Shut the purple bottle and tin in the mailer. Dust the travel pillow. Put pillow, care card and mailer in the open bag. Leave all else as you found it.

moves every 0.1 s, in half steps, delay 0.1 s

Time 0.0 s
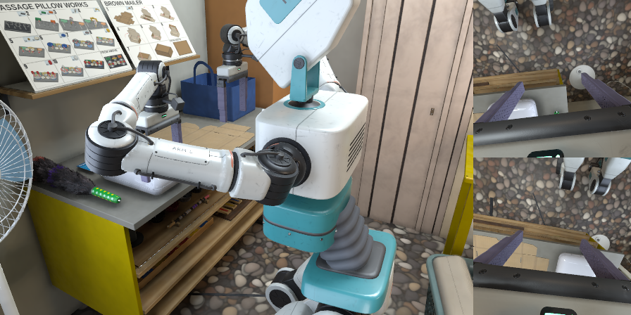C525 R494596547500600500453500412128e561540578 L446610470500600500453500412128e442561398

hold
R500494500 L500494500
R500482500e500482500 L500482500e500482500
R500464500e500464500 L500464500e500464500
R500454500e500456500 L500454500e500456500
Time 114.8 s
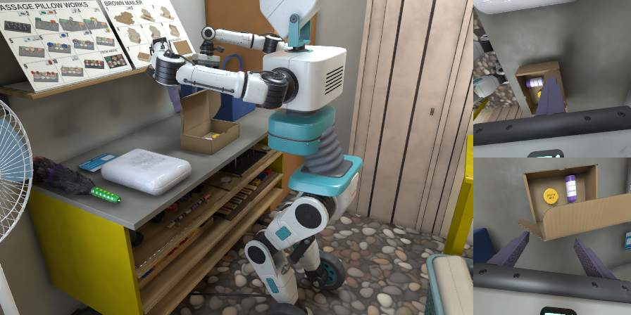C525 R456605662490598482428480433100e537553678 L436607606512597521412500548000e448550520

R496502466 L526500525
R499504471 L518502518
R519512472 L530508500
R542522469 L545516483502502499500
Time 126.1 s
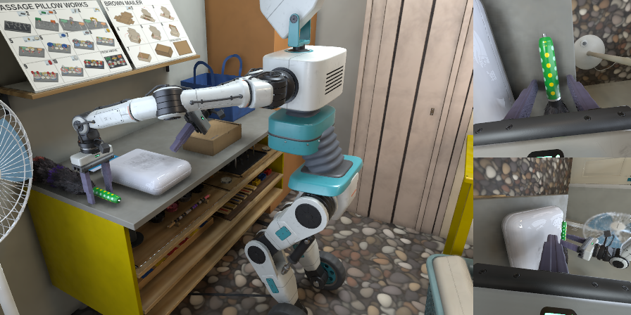C525 R438627544448557437463418456000e518586648 L381655509500600500451500413065e451567491

L500500500
L500500500500500500460
hold
hold
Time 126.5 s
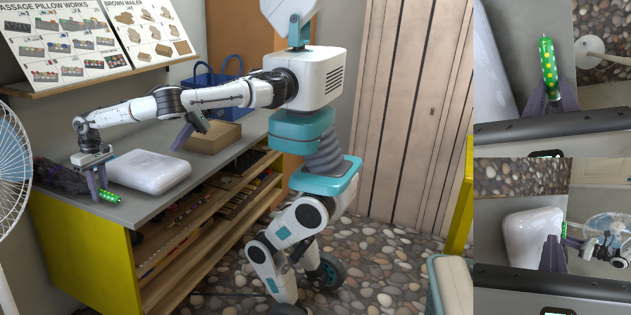C525 R438627544448557437463418456000e518586648 L380654509500600500451500413028e451567491

hold
hold
hold
hold
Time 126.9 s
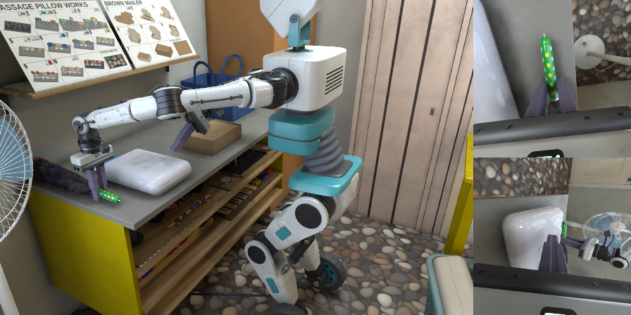C525 R438627544448557437463418456000e518586648 L380654509500600500451500413020e451567491

L500492500
L500456500
L500420500500502500500
L503414496500512500500
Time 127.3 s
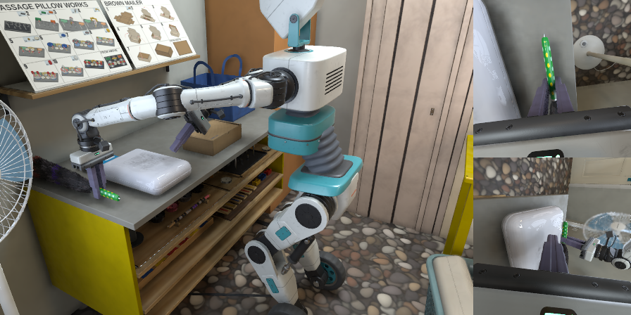C525 R438627544448557437463418456000e518586648 L380651509500600500451500413014e451566490

L505432493500524500494e510470484
L506462490500530500500e509478486
L507486492500534500500
L508496489500534500500
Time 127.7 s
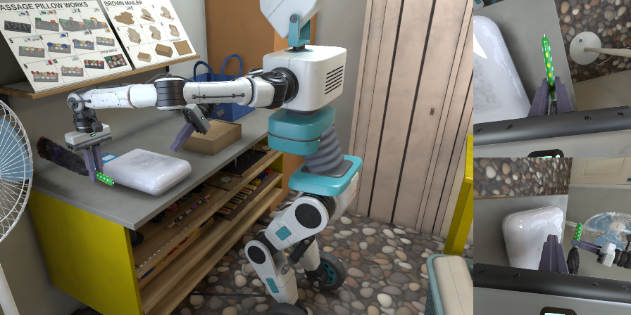C525 R438627544448557437463418456000e518587648 L381636508500600500438500422014e453560487

L508496489500534500500
L506494490501534502500
L506494490501534502500
L506494490501532502500
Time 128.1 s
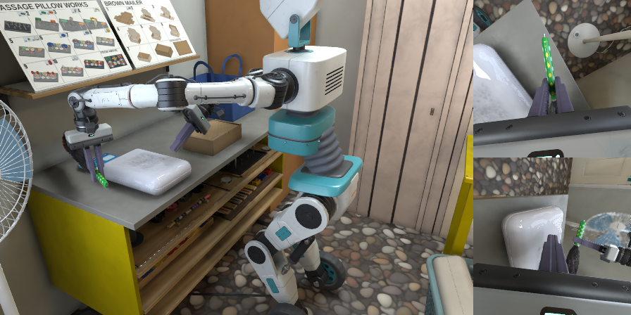C525 R438626544448557437463418456000e518587648 L383635506500600500419500441014e454560484

L506496490500532500500
L508496489500534500500
L508496489502534499500
L506494490503534501500
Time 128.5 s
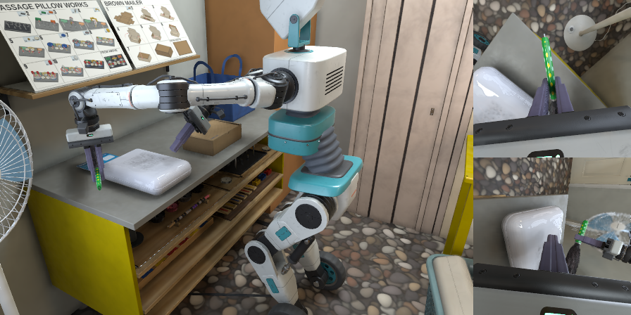C525 R438627544448557437463418456000e518587648 L385634503500600499407500464014e456560481

L506494490500534500500
L508494489500534500500e504492491
L507496492500532500500
L504498495501518502500
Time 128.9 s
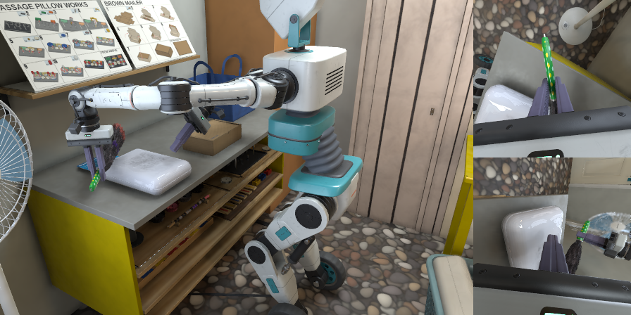C525 R438626544448557437463418456000e518586648 L386633501500600500400500490014e458559478

hold
L499500498502500499500
hold
hold
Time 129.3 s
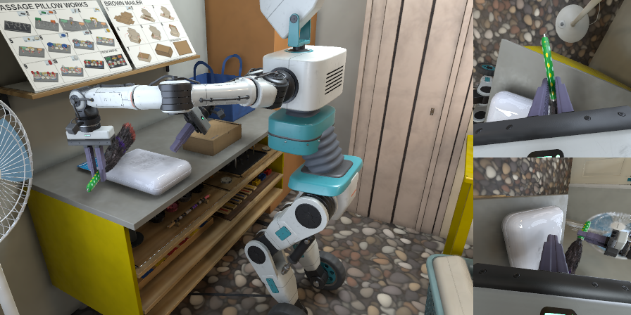C525 R438627544448557437463418456000e518586648 L387633500500600500400500499014e458559477

R500536500
R499570503 L503502501
R499570503 L516520501
R500548500 L534536500500502500500
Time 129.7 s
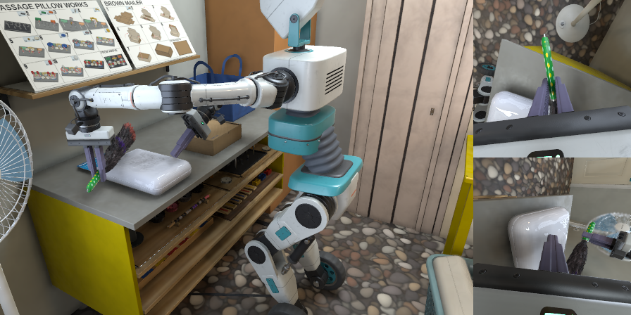C525 R438634544448557437463418456000e519591647 L387633500500600500400500499014e458559477

R501532502502500499500 L552532500
L564518503
L573510498
L574504500
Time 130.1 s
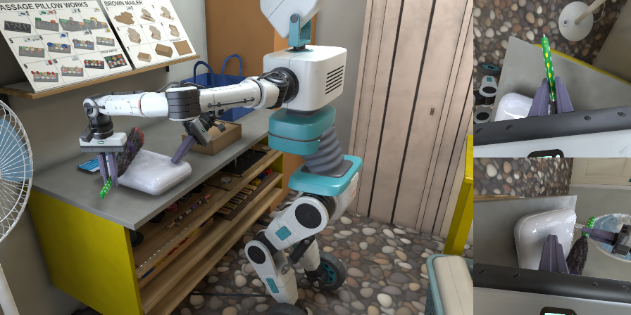C525 R438639544447556436465417457000e520594646 L397639500499600501400499499014e465562468

L577504501
R501516502 L575504502
L579506500
L577504501
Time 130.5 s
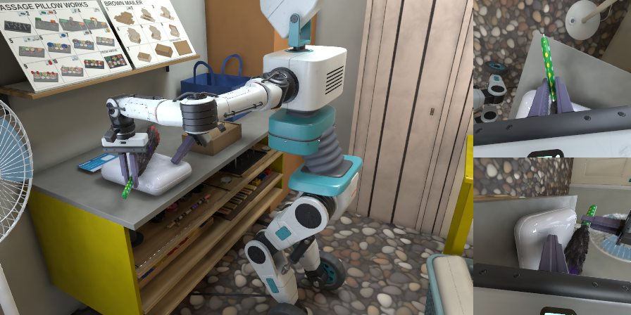C525 R438639544447556436465417457000e520594646 L414639500499600501400499499014e476566457

L576502499
L565504500
L505504497
L441502499501500497500
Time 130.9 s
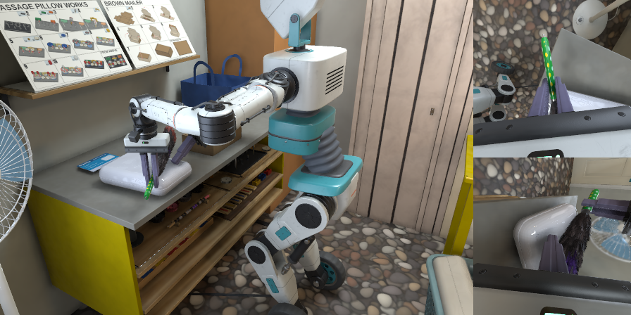C525 R438639544447556436465417457000e520595646 L430639500499600500400499499014e487570451

L410500500
L406500497
L408502496
L409502498e442474553
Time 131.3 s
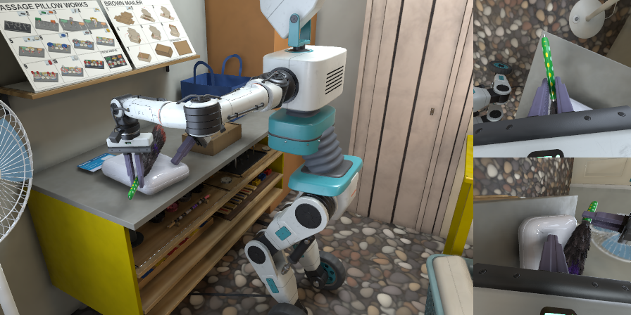C525 R438639544447556436465417457000e520595646 L414639500501600501400501500014e476566458

L407498499e441472560
L408496496
L414480500
L428466499
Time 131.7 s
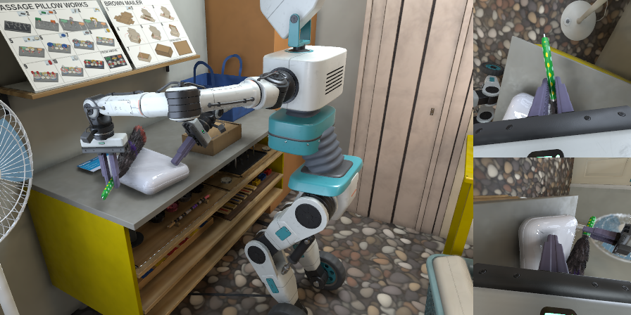C525 R438640544447556436464417457000e520595646 L394639500501600501400501499014e462561471

L457472500
L484490499
hold
hold
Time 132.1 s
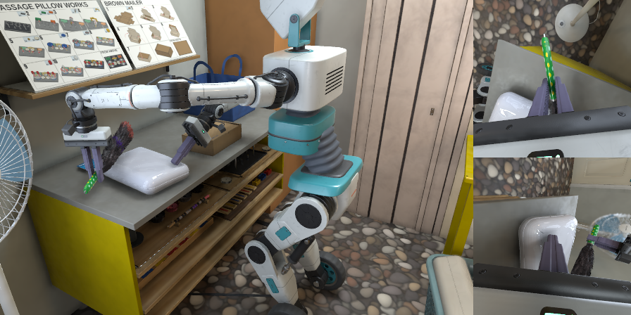C525 R438640544447556436464417457000e520595646 L384634500500600500400500499014e456559480

R503470505e493472508 L498502505500486500500
R507436510503502496527e492456520 L496502509500470500500
R527434526504504495500e501462538 L497500511502466499500
R551458546506508495540e515474555 L497500511503466501500
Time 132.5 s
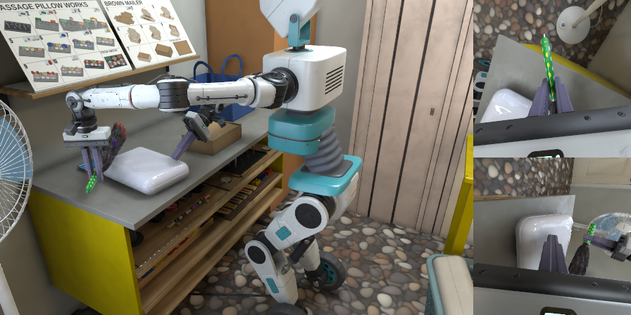C525 R439633545447557437463418456000e519590648 L384634501500600500401500488014e456559481

R562476558506510495540 L497500511501466502500
R566486562507512492540 L497500511500466500500
R567490564507512492540 L495500512502466499500
R567492564507510492540e533484555 L495500512503468501500
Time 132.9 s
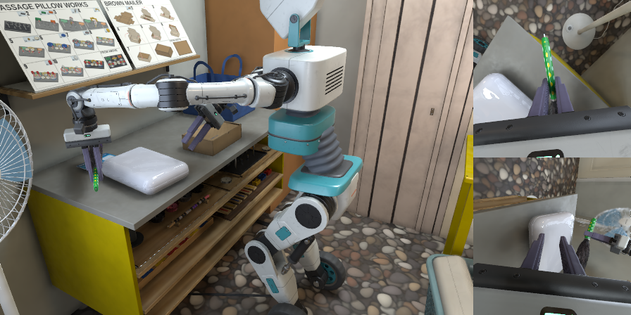C525 R451627557446563444456422455041e524587660 L383634503500600500407500462014e455559483

R567492564509510491540 L497502511501466502500
R564494559508510494529 L497502511500466500500
R542496537504506495500 L494500510500466500500
L494500510501466502500
